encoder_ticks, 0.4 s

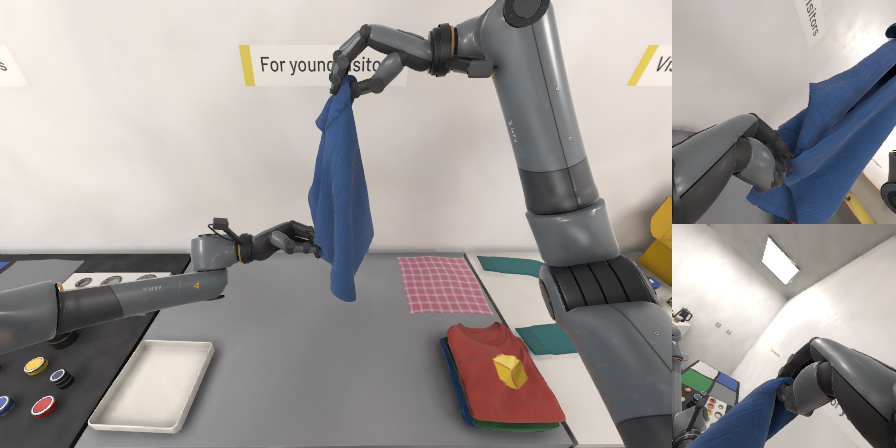R joints 69 33 -6 86 101 -73 -21, 611 -11 1393, 11 69 -71, 15 69 70, 0, tips 16 44 121, 24 57 124, 6 57 124, -13 52 121. L joints 63 64 -87 91 24 42 137, 585 44 1093, -40 -91 -9, -91 40 -1, 0, tips 16 -43 121, 24 -57 124, 6 -56 123, -13 -53 121. Torso joints 694. Base. Head 0 35. Camera 138 0 1466, 82 0 -58, 0 -100 0
2837,2428,1977,3032,3196,1220,1811,0,16,44,121,24,57,124,6,57,124,-13,52,121,2768,2779,1053,3084,2321,2523,3601,0,16,-43,121,24,-57,124,6,-56,123,-13,-53,121,694,0,0,2048,2048,2447

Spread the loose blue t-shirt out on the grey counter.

2835,2435,1975,3042,3190,1222,1824,0,22,70,107,22,38,116,6,46,120,-13,52,121,2757,2797,1066,3114,2328,2491,3591,0,21,-71,106,22,-37,115,6,-49,120,-13,-52,121,694,0,0,2048,2048,2448
